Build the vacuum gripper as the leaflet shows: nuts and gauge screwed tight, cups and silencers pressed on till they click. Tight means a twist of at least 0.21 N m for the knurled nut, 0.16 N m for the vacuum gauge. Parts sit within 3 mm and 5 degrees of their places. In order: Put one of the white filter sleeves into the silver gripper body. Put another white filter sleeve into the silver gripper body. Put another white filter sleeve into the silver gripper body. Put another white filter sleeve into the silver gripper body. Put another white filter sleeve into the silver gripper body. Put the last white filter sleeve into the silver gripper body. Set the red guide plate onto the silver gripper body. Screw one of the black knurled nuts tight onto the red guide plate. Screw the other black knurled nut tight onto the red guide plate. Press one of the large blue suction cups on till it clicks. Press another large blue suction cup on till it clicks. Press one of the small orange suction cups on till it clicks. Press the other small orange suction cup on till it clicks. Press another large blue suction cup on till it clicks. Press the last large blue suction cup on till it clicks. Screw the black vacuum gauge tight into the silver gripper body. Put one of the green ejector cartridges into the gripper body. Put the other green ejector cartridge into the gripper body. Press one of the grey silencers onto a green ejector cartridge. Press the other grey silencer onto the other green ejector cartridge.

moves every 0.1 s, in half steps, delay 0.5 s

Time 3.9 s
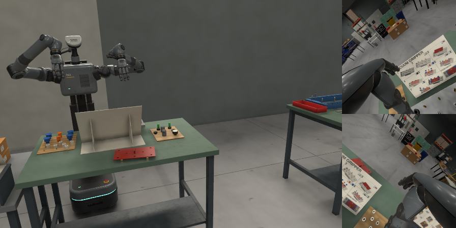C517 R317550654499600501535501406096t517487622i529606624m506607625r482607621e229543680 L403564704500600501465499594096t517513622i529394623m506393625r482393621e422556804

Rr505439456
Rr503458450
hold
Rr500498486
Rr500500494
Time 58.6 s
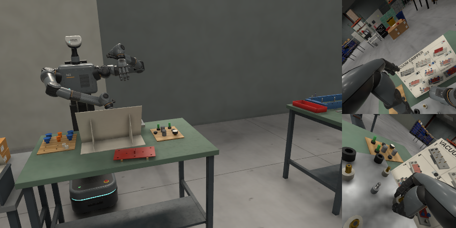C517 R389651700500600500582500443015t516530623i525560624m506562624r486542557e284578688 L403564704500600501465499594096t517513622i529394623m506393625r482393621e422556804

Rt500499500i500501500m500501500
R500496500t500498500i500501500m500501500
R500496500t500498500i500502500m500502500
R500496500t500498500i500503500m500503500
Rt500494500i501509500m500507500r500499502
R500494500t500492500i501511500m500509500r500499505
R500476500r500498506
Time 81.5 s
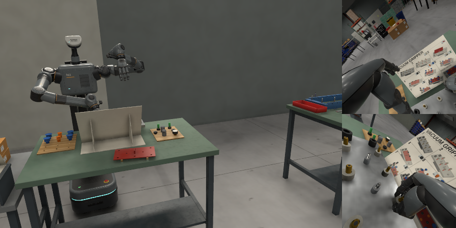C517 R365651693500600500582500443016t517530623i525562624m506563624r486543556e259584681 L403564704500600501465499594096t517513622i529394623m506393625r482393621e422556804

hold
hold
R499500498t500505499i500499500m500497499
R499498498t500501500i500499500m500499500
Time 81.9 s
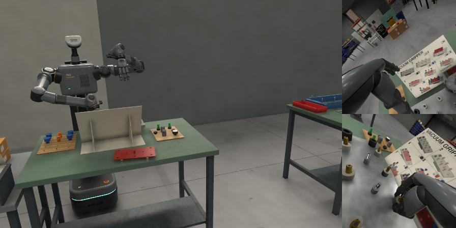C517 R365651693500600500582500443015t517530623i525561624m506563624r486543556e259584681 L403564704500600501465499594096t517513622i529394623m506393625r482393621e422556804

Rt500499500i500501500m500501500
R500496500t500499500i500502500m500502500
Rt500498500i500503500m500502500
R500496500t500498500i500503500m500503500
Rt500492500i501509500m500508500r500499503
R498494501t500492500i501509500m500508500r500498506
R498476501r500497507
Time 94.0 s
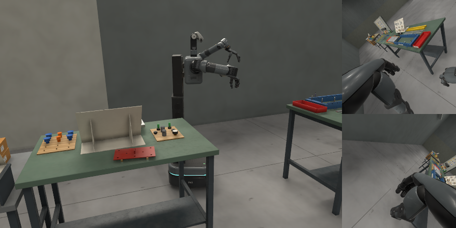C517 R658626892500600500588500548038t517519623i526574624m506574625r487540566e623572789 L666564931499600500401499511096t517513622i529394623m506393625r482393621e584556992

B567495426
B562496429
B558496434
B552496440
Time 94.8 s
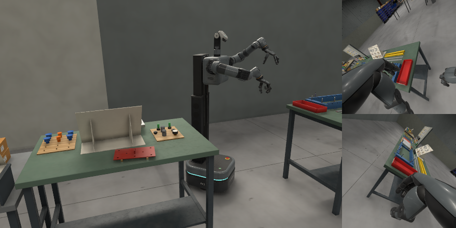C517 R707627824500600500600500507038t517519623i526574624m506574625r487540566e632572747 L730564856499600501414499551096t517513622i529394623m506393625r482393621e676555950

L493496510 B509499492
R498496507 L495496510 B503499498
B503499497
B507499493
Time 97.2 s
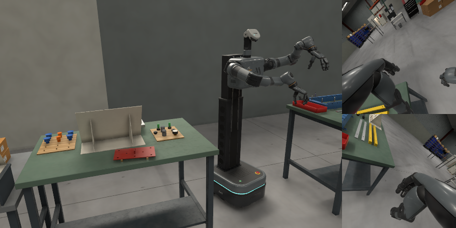C517 R737626717500600500592500461038t517519623i526574624m506574625r487540566e635572682 L772564736500600501446499584096t517513622i529394623m506393625r482393621e767556842

B568497450
B570497449
B571497449
B572497449
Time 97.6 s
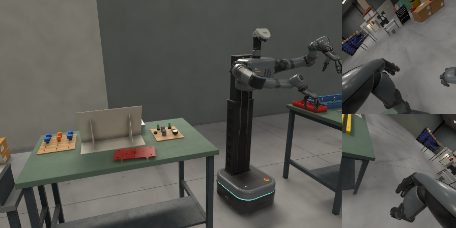C517 R739626678500600500585500448038t517519623i526574624m506574625r487540566e632572656 L776564691500600501459499591096t517513622i529394623m506393625r482393621e788556792

B573496447
B574496447
R498500499 B574496448
B575496449
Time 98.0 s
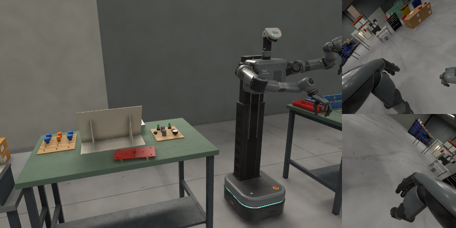C517 R735626638500600500577500436038t517519623i526574624m506574625r487540566e626572633 L774564646500600501473499596096t517513622i529394623m506393625r482393621e801556744

B576496447
L498500499 B575496447
B575496447
B575496447
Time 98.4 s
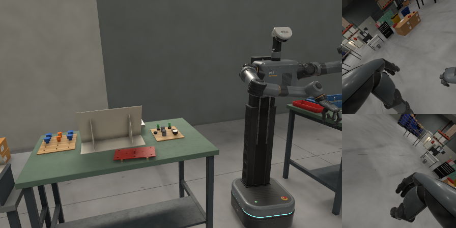C517 R723626597500600500565500424038t517519623i526574624m506574625r487540566e615572610 L763564598500600501489499599096t517513622i529394623m506393625r482393621e806556691

B575496448
B573496450
B573496450
B570496451
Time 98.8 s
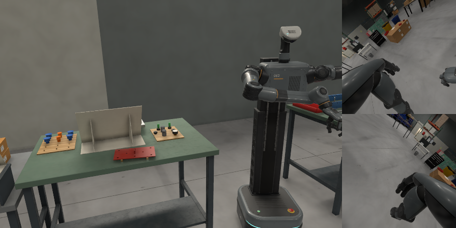C517 R705626558500600500552500415038t517519623i526574624m506574625r487540566e601572588 L745564553500600501506499600096t517513622i529394623m506393625r482393621e802556637

B570497452
B568497454
B568497454
B565497454
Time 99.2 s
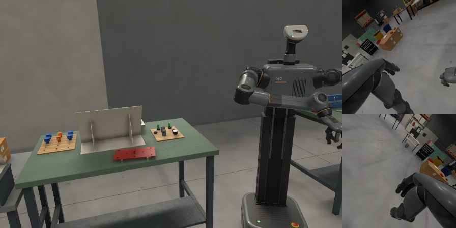C517 R685626527500600500539500408038t517519623i526574624m506574625r487540566e588572573 L723564516500600501520499598096t517513622i529394623m506393625r482393621e793556598

B564497456
B562497458
B559498461
B556498463
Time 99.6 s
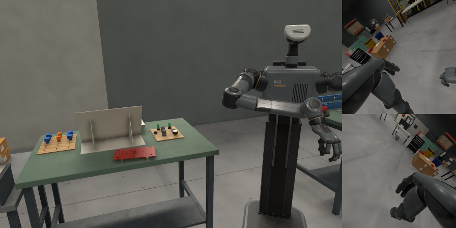C517 R658626497500600500525500403038t517519623i526574624m506574625r487540566e569572558 L694564481500600501535499594096t517513622i529394623m506393625r482393621e776556550

B554498463
B552498464
B549498468
B546499470
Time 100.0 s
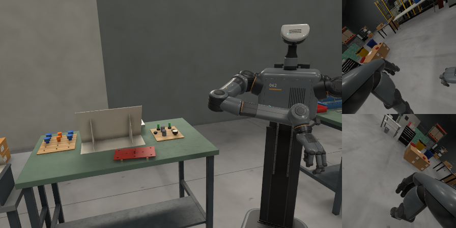C517 R630626474500600500511500401038t517519623i526574624m506574625r487540566e550572546 L663564452501600501547499588096t517513622i529394623m506393625r482393621e754556509

B543499472
B540499473
L503498503 B537499474
B533499478
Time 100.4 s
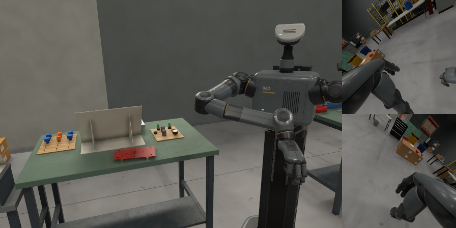C517 R604626458500600500499500400038t517519623i526574624m506574625r487540566e533572538 L634564432501600501557499582096t517513622i529394623m506393625r482393621e730556478

B531499480
R502500501 B527500483
L504498501 B523500486
R504498501 B520500487
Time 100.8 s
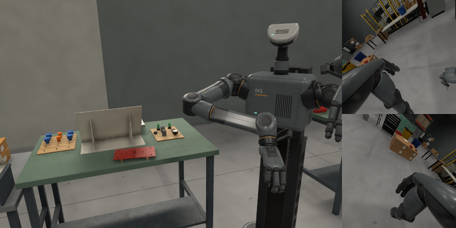C517 R582626447500600500490500400038t517519623i526574624m506574625r487540566e518572534 L610564419501600501565499576096t517513622i529394623m506393625r482393621e709556454

B517500488
B513500491
B509500493
B505500494
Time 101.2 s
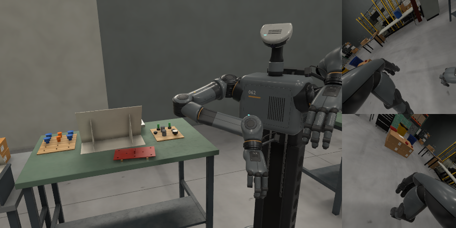C517 R567627440500600500484500401038t517519623i526574624m506574625r487540566e508572531 L593564411501600501569499572096t517513622i529394623m506393625r482393621e693556439

hold
hold
hold
hold
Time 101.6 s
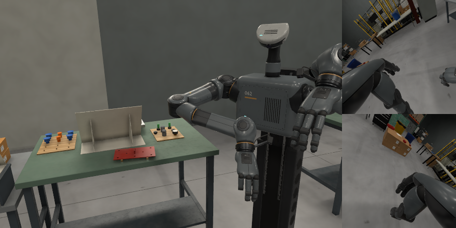C517 R559627437500600500481500402038t517519623i526574624m506574625r487540566e501572529 L584564406501600501571499570096t517513622i529394623m506393625r482393621e683556431

hold
hold
hold
L501500502
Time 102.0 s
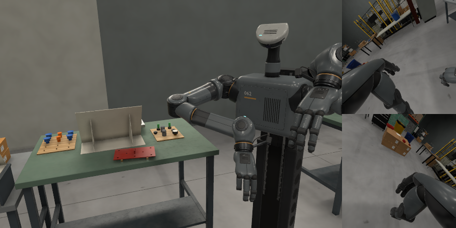C517 R558626437500600500481500402038t517519623i526574624m506574625r487540566e501572529 L584564406501600500572499570096t517513622i529394623m506393625r482393621e683556430

hold
hold
R477500515500504500500t500503500i500498500m500497500
R453500530500508500500i500499500m500499500
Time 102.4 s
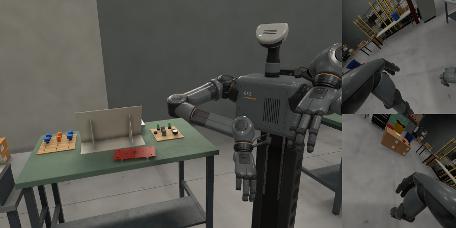C517 R558626437500600500481500402038t517519623i526574624m506574625r487540566e501572529 L583564406501600500572499570096t517513622i529394623m506393625r482393621e682556430

R431500543500512500500t500507499i500498500m500497499r500500499
R419500550500514500500t500502500i500498500m500498500r500500501e467490574
R412500555500516500500t500503500i500499500m500498500r500501500e469482580
R410502557500516500500t500498501r500500501
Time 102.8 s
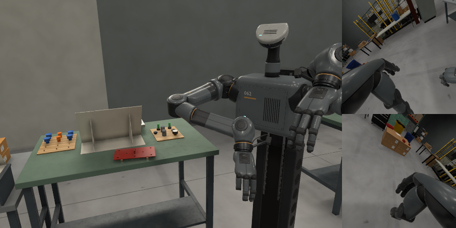C517 R557626437500600500480500402038t517519623i526574624m506574625r487540566e501572529 L583564406501600500572499570096t517513622i529394623m506393625r482393621e682556430

R411502561500516500500t500501500
R413500565500516500500t500499500i500499500
R415500566502516501500t500499500
R416500564502516501500e498470580
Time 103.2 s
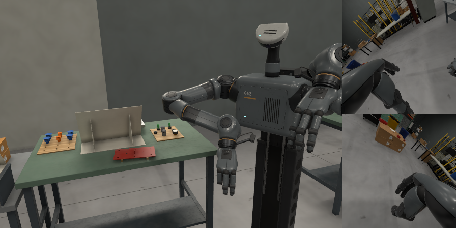C517 R542626447500600500471500404031t517524623i526572624m506571624r487540566e495571542 L583564407501600501572499570096t517513622i529394623m506393625r482393621e682556430

R417502566500518500500
R420502569500518500500
R423502572500516500500
R424500574502516499500
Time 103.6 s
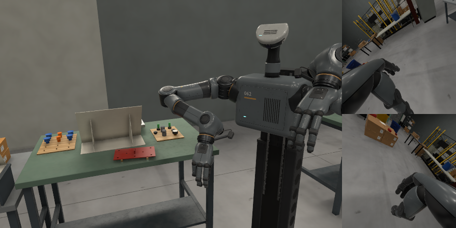C517 R522627460500600499460500409030t517524623i526571624m506570624r487540567e490568562 L583564406501600501572499570096t517513622i529394623m506393625r482393621e682556430

R424500576502518499500
R426500575500518500500
R429502579501518502500
R432500580501516502500
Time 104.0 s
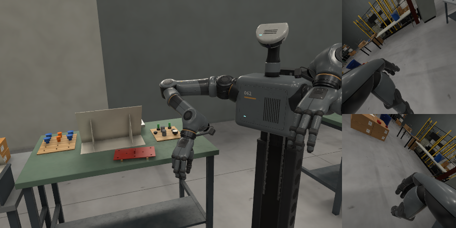C517 R504627474500600500448500415031t517523624i526571624m506570624r487540567e491563580 L583564406501600501572499570096t517513622i529394623m506393625r482393621e682556430

R432500582500516500500
R433502584500518500500
R435502585500518500500
R440500586502518499500
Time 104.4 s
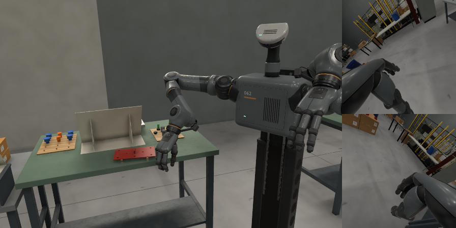C517 R488627491500600500437500422031t517523624i526571624m506570624r487540567e496556597 L583564407501600501572499570096t517513622i529394623m506393625r482393621e682556430

R442500588502518499500
R443500589500518500500
R446502593500516500500
R446502595500516500500
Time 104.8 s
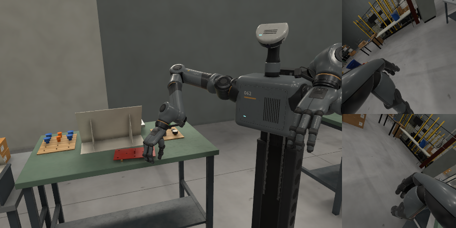C517 R471627511500600499427500432031t517523624i526571624m506570624r487540567e507545611 L583564407501600501572499570096t517513622i529394623m506393625r482393621e682556430

R450500594500518500500e532480518
R451500595500518500500
R454500594501516502500
R457502598502518499500
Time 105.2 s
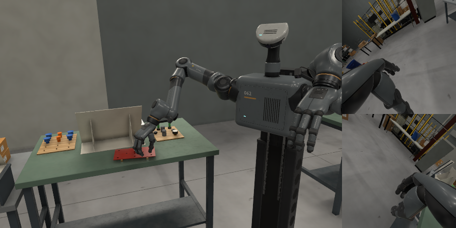C517 R459628531500600500418500442031t517523624i526571624m506570624r487540567e515537617 L583564407501600501572499570096t517513622i529394623m506393625r482393621e682556430

R460500599500518500500
R461500597500516500500
R462502600500516500500
R464500600500516500500
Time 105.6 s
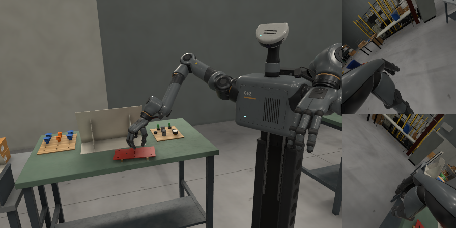C517 R448628551500600500412500453031t517523624i526571624m506570624r487540567e521533621 L583564407501600500572499570096t517513622i529394623m506393625r482393621e682556430

R468500599500516500500
R472500598501516502500
R475500593502516501500
R477500586502514499500e499498498
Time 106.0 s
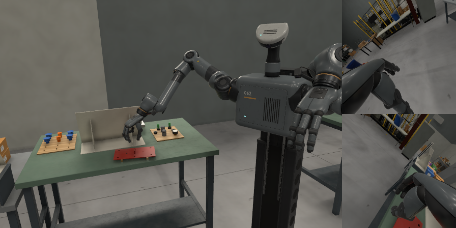C517 R439628573500600500406500465031t517523624i526571624m506570624r487540567e525529621 L583564407501600500572499570096t517513622i529394623m506393625r482393621e682556430

R481500570500510500500
R485504556500508500500
R489510543502508499500
R492514529
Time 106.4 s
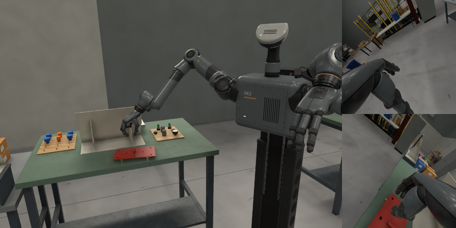C517 R433628592500600500403500475031t517523624i526571624m506570624r487540567e526528621 L583564407501600500572499570096t517513622i529394623m506393625r482393621e682556430

R496510514500502500500
R497502505
hold
hold
